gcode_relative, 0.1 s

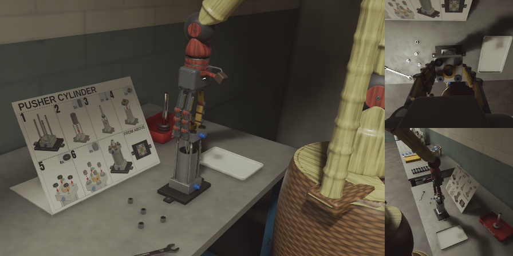R 413 241 198, 0 0 -100, 36 -93 0, 69. Base. Camera -470 909 641, 74 -56 -37, -58 -81 9

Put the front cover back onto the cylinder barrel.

G91 G1 X-0.3 Y-0.1 Z-2.4 A0.0 B0.0 C0.0 S61.4
